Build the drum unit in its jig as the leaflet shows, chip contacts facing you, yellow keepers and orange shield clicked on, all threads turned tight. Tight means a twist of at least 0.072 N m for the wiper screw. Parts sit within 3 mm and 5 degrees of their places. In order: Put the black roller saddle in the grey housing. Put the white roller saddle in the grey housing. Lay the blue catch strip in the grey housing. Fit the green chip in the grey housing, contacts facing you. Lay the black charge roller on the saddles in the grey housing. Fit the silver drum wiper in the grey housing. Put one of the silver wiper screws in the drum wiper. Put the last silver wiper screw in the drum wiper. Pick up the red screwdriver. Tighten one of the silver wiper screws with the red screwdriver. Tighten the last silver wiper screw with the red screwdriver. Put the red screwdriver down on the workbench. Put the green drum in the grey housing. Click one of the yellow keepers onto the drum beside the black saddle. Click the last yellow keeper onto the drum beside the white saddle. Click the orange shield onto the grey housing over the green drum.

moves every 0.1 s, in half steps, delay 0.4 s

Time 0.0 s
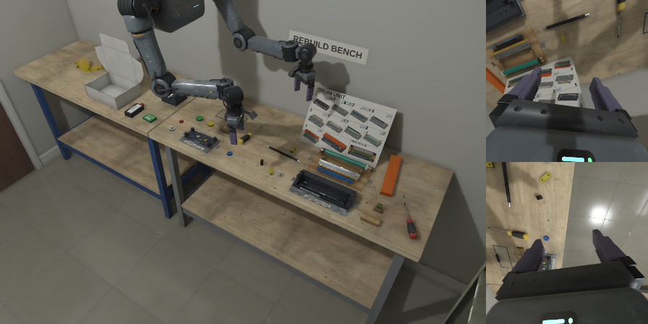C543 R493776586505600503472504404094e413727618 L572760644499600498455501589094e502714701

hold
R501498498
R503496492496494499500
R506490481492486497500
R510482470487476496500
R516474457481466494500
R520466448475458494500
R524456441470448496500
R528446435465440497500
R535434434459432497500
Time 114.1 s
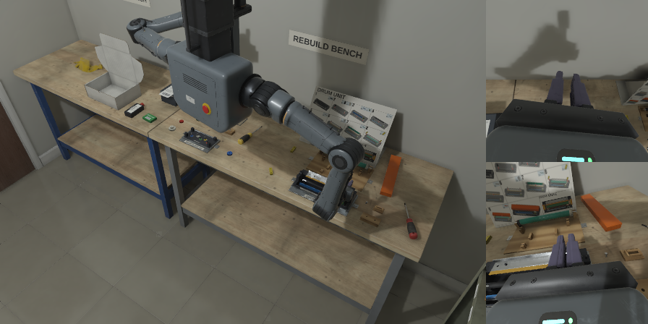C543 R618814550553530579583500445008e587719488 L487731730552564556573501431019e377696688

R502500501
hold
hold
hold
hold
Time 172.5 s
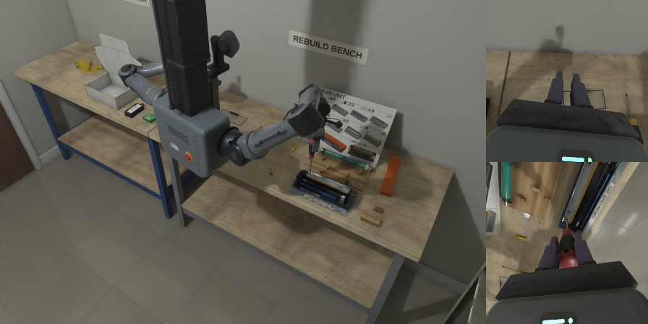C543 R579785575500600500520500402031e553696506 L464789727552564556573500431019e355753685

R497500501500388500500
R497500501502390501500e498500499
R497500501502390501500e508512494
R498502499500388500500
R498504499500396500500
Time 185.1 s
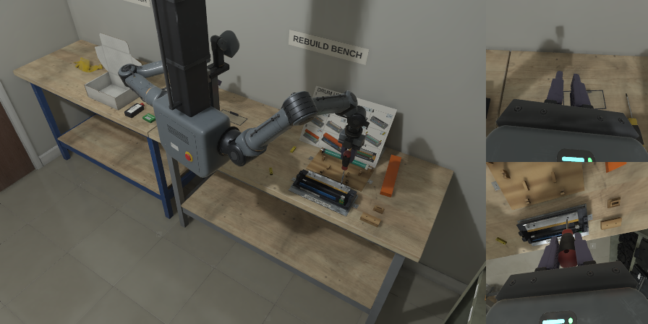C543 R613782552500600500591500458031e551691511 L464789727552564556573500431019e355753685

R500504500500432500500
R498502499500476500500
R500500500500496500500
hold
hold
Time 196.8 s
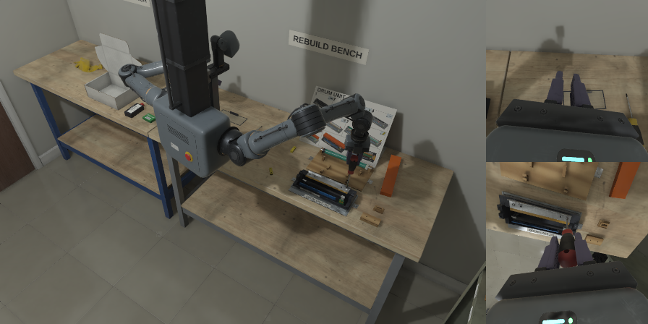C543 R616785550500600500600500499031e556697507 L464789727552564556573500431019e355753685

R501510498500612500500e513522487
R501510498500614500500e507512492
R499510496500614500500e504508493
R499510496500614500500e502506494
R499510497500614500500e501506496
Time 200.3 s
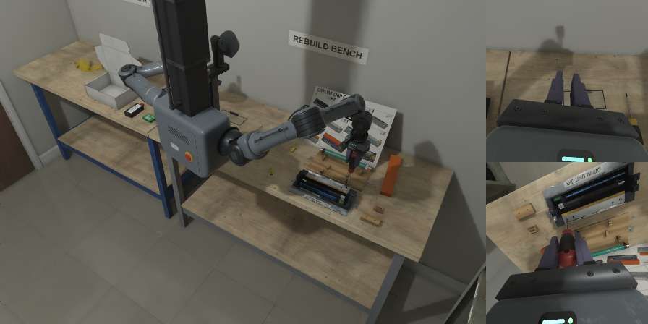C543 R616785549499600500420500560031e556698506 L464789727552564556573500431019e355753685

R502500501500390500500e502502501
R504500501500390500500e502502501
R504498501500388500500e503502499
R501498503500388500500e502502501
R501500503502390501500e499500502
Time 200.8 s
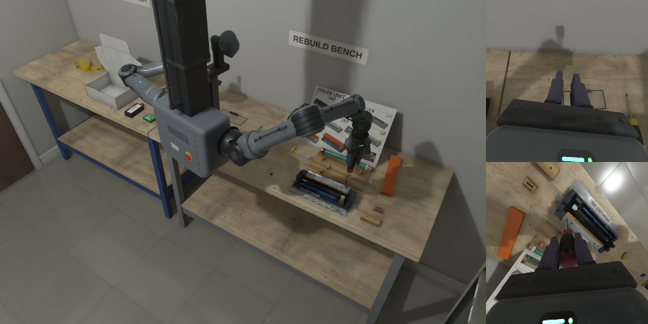C543 R616785549500600500414500449031e555697506 L464789727552564556573500431019e355753685

R499500502500390500500e500502500
R499498502500388500500e499498502
R499500502500388500500e502500501
R499500502500390500500e500500500
R499500502502390501500e500500500
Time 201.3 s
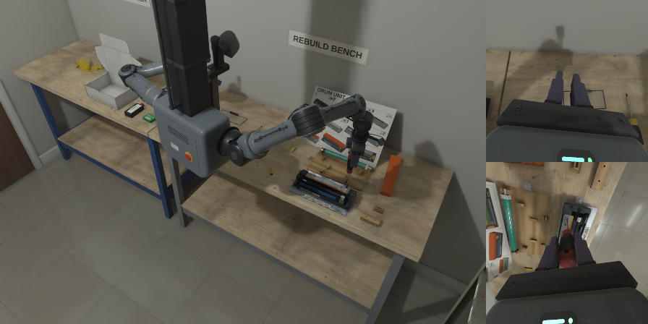C543 R617785549500600500503500400031e556698507 L464789727552564556573500431019e355753685

R499500502500388500500e501502498
R497502501500388500500e500500500
R498504499500398500500e499496502
R500508500500438500500
R500512500500486500500
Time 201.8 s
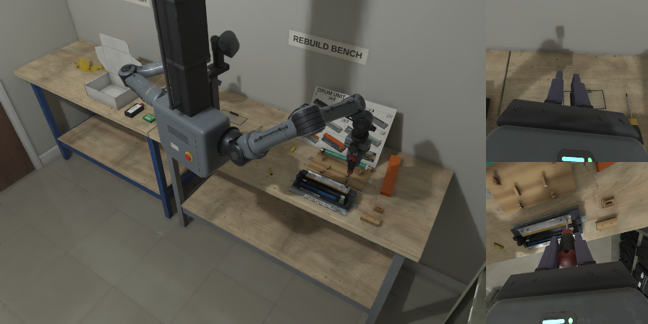C543 R617785550500600500589500455031e556698507 L464789727552564556573500431019e355753685

R500512500500544500500
R501510498500590500500
R501510498500608500500
R501510498500614500500e510520489
R501510496500614500500e508516490
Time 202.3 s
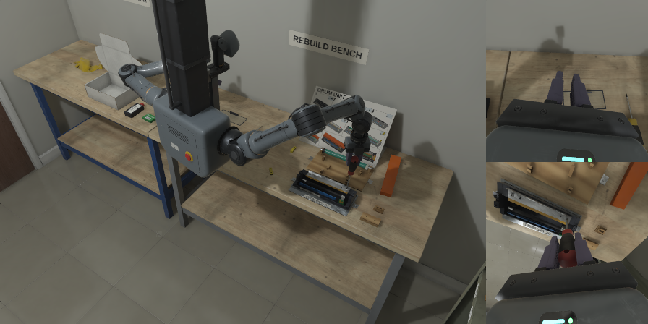C543 R616786550500600500600500496031e556697507 L464789727553564556573500431019e354752685

R499510496500614500500e502508494
R499510497500614500500e501504496
R499510497498612499500e501502498
R499510497498612499500e504506495
R497510497500614500500e501504496
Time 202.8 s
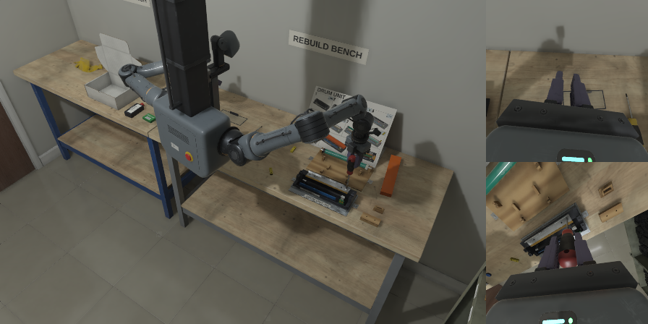C543 R617786550499600500538501408031e558702504 L464789727552564556573500431019e355753685

R497510497500614500500e499500497
R497510497498614499500e501504496
R496510499498614499500e501504496
R496510499498614499500e501504496
R496510499500614500500e499500497
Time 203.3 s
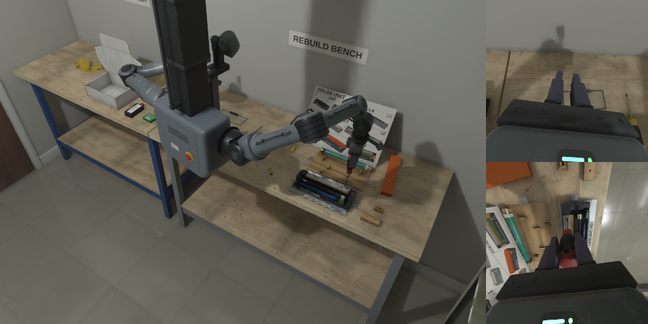C543 R617786549499600501437500422031e558701504 L465789727553564556573500431019e355753685

R496510499500614500500e502504494
R496510499498612499500e501504496
R496510501498614499500e503506497
R496510501500614500500e503504499
R496512499500614500500e503506497
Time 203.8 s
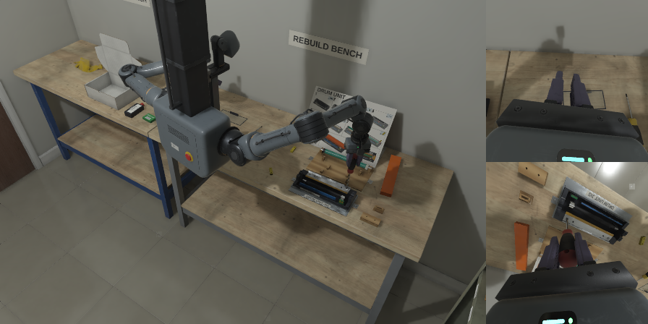C543 R616786549500600500402500518031e558702503 L464789727553564556573500431019e355753685

R497512501500614500500e503504499
R497512501499606502500e504504501
R498512499500566500500
hold
hold
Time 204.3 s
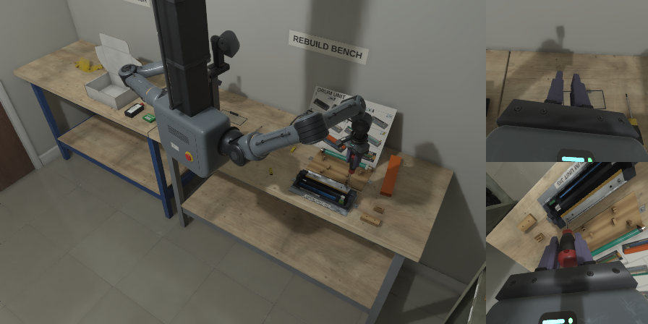C543 R616786549500600500469500595031e558702503 L464789727553564556573500431019e355753685

hold
R497500501
R497492501500494500500
R498490499500454500500
R501492498500412500500
R501496498500394500500
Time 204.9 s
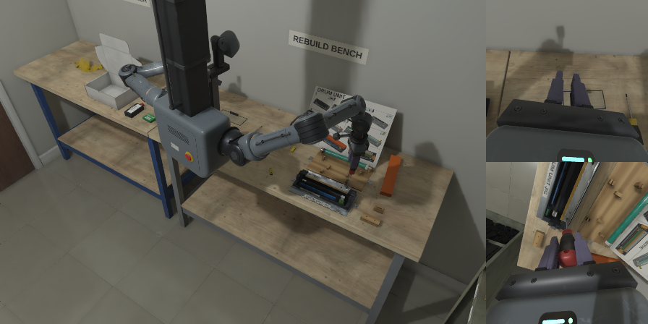C543 R616786549500600500497500600031e558702503 L464789727553564556573500431019e355753685

R501500498500390500500
R503500499500388500500e495488509
R503500499500390500500e502502501
R503500499500390500500e502502501
R503500499500390500500e502502501
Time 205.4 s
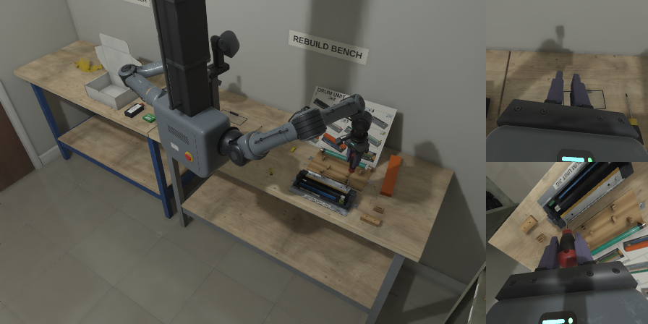C543 R616785549500600500435500576031e555697506 L464789727552564556573500431019e355753685

R502498501501388498500e502500501
R502500501501388498500e499498502
R502500501500388500500e502502501
R502500501500390500500
R501500503500390500500e501500503
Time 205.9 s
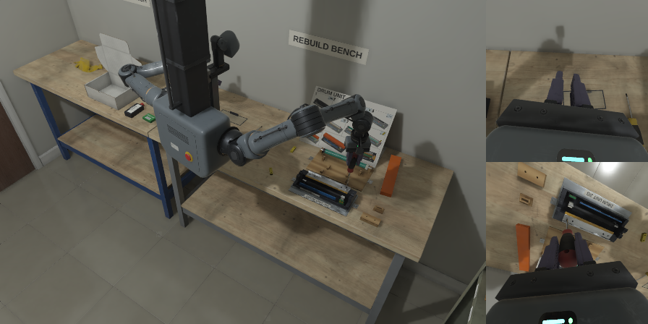C543 R616785549499600500402499480031e555697506 L464789727552564556573500431019e355753685

R501498503500390500500e503504499
R501500503500388500500e502502501
R501498503500388500500e502500501
R499500502500390500500e499498502
R499500502502390501500e501502498
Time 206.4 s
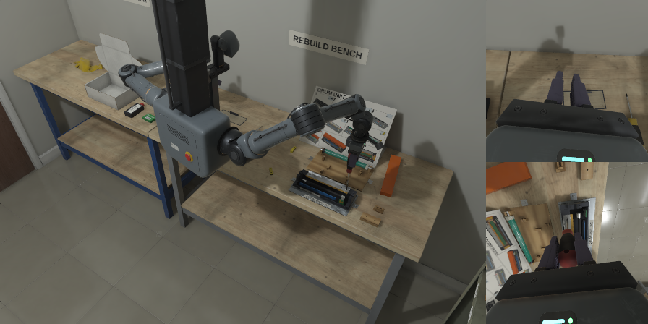C543 R617785549500600500461500408031e555697507 L464789727552564556573500431019e355753685

R499500502502388501500e498500499
R499500502500388500500e500500500
R497502501500390500500e501500498
R497504501500398500500e501502496
R498510499500436500500
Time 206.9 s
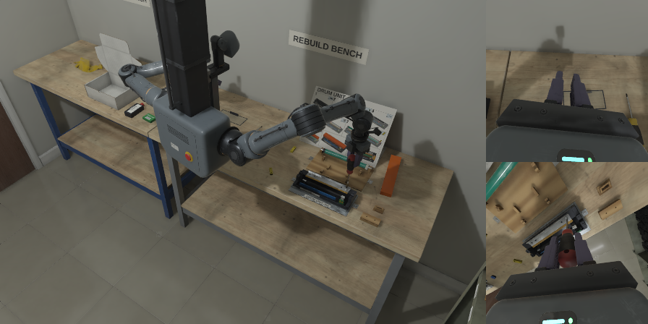C543 R617785550500600500570500428031e556697507 L464789727552564556573500431019e355753685

R500514500500486500500
R500510500500544500500
R501510498500590500500
R501510498500608500500
R501510498500612500500e513522487
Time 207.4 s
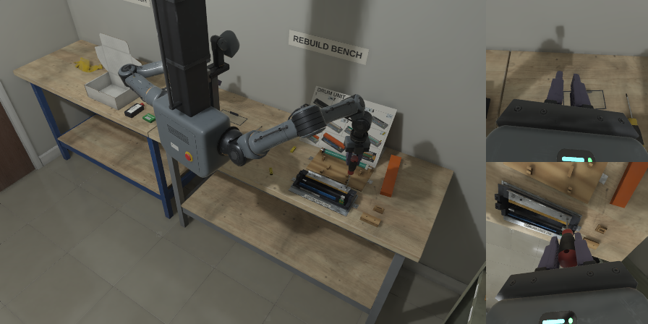C543 R616786550500600500600500501031e556698507 L464789727552564556573500431019e355753685

R501510498500614500500e504508495
R499510496500614500500e503508492
R499510497500614500500e500504494
R499510497500614500500e499502496
R497510497500614500500e499502496
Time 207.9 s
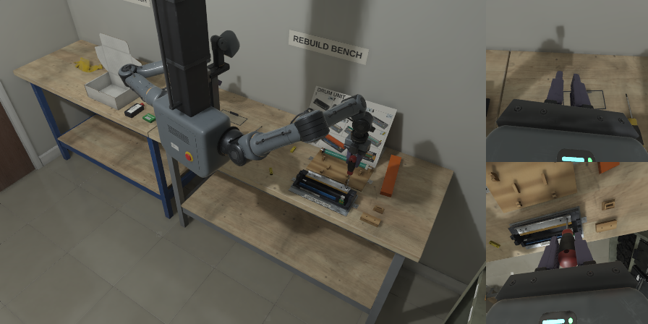C543 R617786550500600500566500425031e559701505 L464789727552564556573500431019e355753685

R497510497500612500500e502506494
R497510497500612500500e502506494
R497510497500614500500e501502498
R496510499498614499500e501504496
R496510499498614499500e503504499
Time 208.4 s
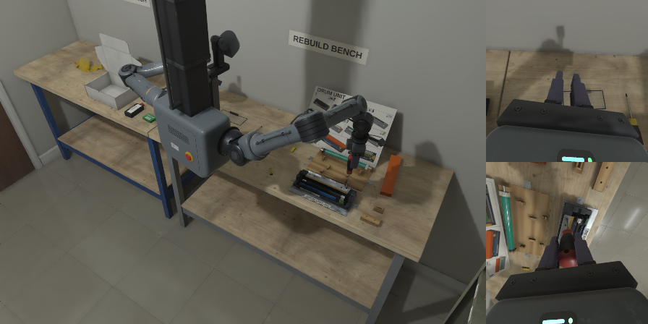C543 R617786549500600500465500406031e558702504 L465789727553564556573500431019e355753685

R496510499500614500500e501504496
R496510499500614500500e501504496
R496510499500614500500e503506497
R496510501500614500500e500500500
R496510501500612500500e505506497
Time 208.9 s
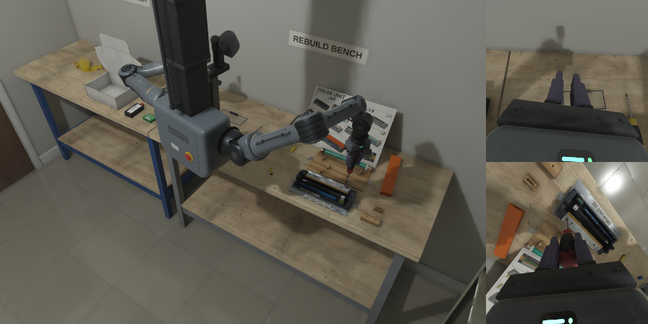C543 R617786549500600500403500475031e558702503 L464789727552564556573500431019e355753685

R496510501500612500500e504504499
R497512501499614502500e504506499
R497512501499606502500
R497512501500566500500
R496510499500524500500
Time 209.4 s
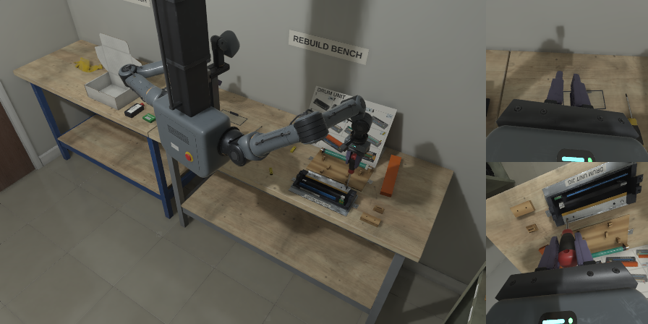C543 R616786549500600500440500580031e558702503 L464789727553564556573500431019e355753685

hold
hold
R498500499
R498492499500494500500e491484508
R499490497500458500500e485474514
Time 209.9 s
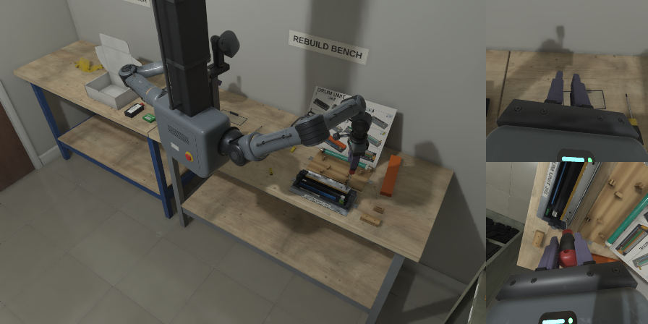C543 R616786550500600500496500600031e559703502 L464789727553564556573500431019e355753685

R501492498499418502500
R501498498499402502500
R501500498500400500500
R501500498501398498500e492490504
R503498499500398500500e501500498
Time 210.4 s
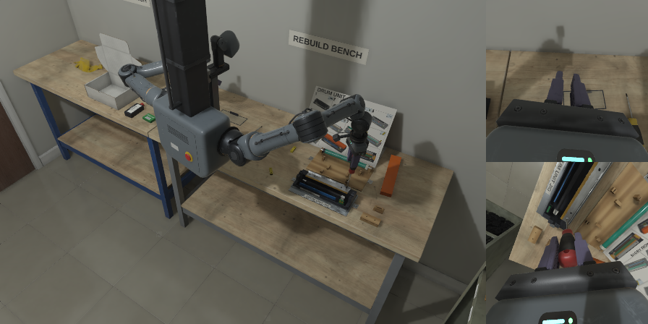C543 R616785549500600500464500593031e556699505 L464789727552564556573500431019e355753685

R503500499500400500500
R502500501500400500500e500500500
R502500501500398500500e504508495
R503500499500398500500e503504499
R502498501500398500500e499498502
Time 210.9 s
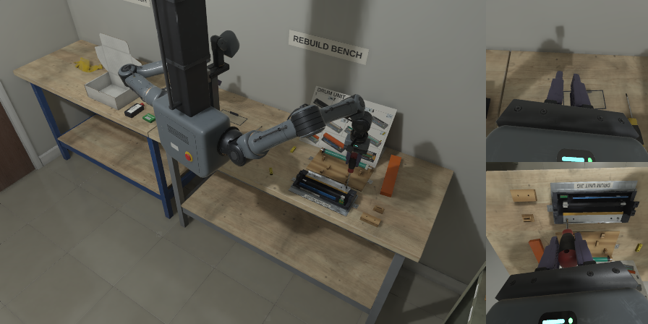C543 R616785549500600500403500523031e555697506 L464789727553564556573500431019e355753685

R501500503500398500500e499498504
R501500503500398500500e503504499
R502500501500398500500
R502502501502398501500e502500501
R501504503502406501500
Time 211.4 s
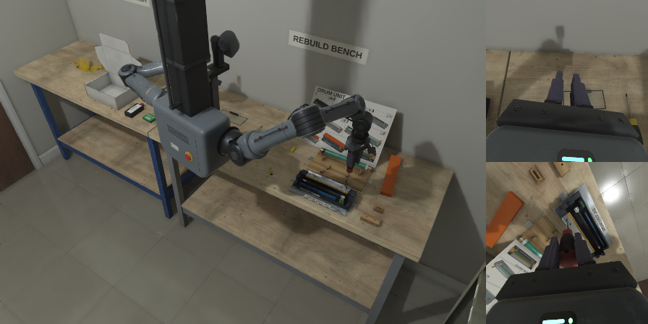C543 R616785549500600500427500432031e555697507 L464789727552564556573500431019e355753685

R499510502500442500500
R500512500500488500500e506508496
R499510497500546500500
R499510497500594500500
R499510497500614500500e511522485
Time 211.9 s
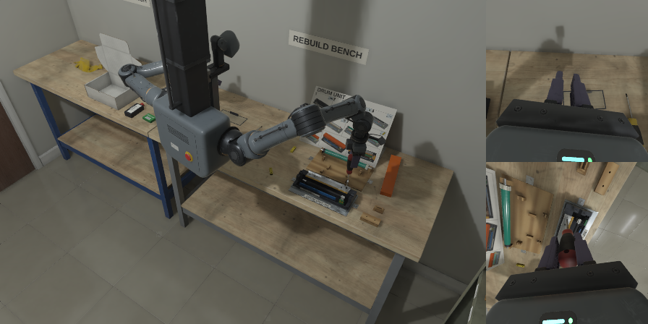C543 R617786549500600500499500400031e556697507 L464789727552564556573500431019e355753685

R497510497500616500500e511522485
R497510497500618500500e506514489
R496510499500618500500e504508493
R496510499500616500500e501502498
R496510499500618500500e501502498
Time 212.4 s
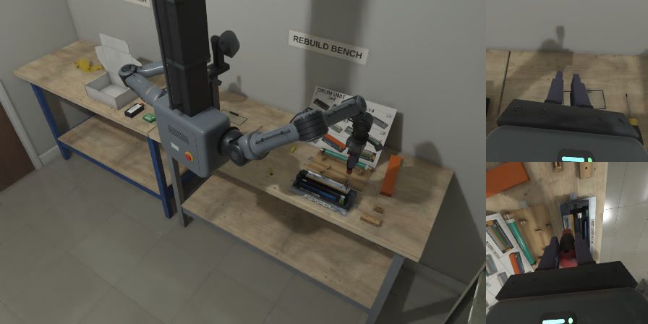C543 R617786549500600500430500428031e558702504 L464789727553564556573500431019e355753685

R496510499500618500500e501504498
R496510501498610499500e506510494
R497510501500568500500e508512494
R498510499500526500500
hold
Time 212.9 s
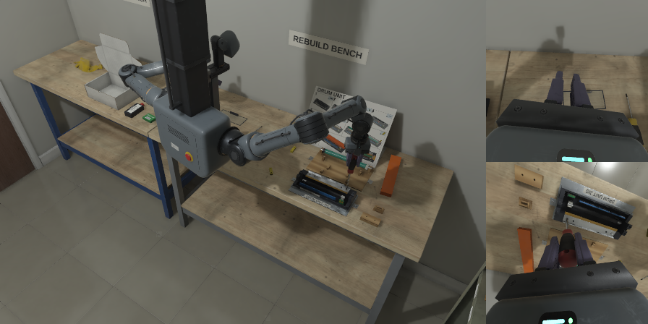C543 R616786549500600500405500530031e558702503 L464789727552564556573500431019e355753685

hold
R498510499500546500500e499498502
R498510499500590500500e500500500
R498510499500604500500e500500500
R497510501500598500500e503506497
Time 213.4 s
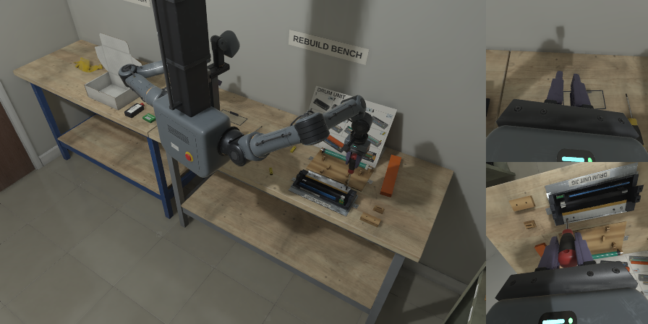C543 R616786549500600500418500557031e558702503 L464789727552564556573500431019e355753685

R497510501500564500500
R498510499
hold
hold
R498496499500494500500
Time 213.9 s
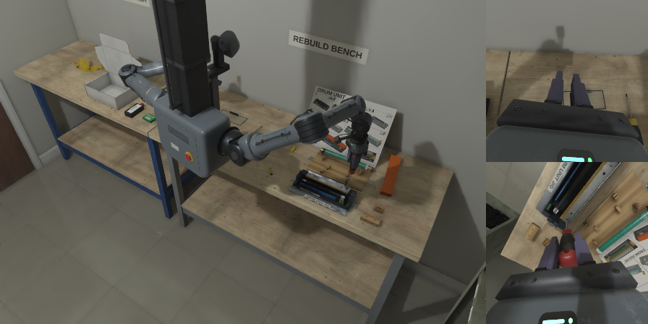C543 R616786550500600500479500598031e558702503 L464789727552564556573500431019e355753685

R499480497500482500500
R504460493503472499500
R513452487506464496500
R520468479509444491500
R525490475511426487500
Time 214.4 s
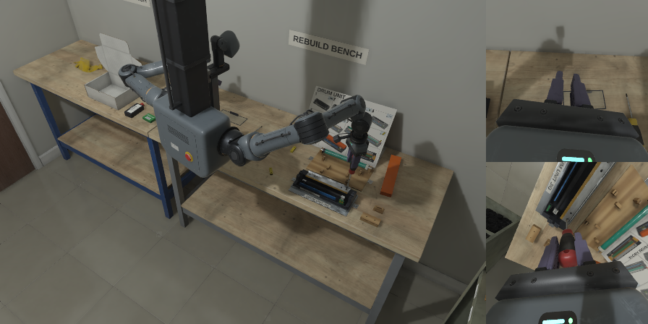C543 R616785549500600500474500596031e557701503 L464789727552564556573500431019e355753685

R526500473511418487500
R527500471513418487500
R527502471511418485500e483502475
R527506471511418480500e484500478
R527508471510418476500e485504476
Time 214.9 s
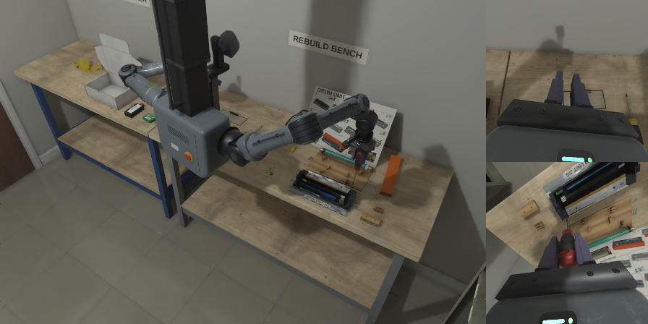C543 R621778543506599511425497566031e552699497 L464789727553564556573500431019e355753685

R527510471509420473500
R528510472508420471500
R528510473508420469500
R526512473507422466500
R525512470508422465500
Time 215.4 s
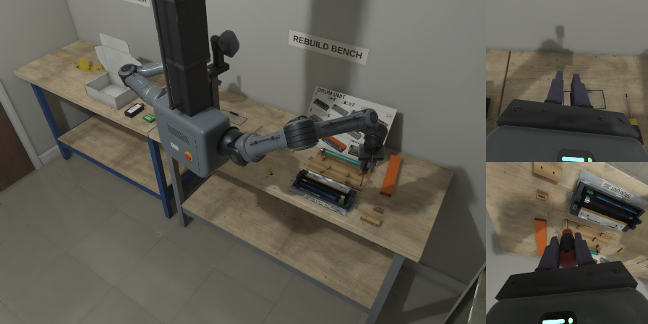C543 R628780535510596527401512493031e548701491 L464789727552564556573500431019e354753685

R527514471506424462500
R529516470504426457500
R527518471503428454500
R525518470504428455500
R527518471505430453500
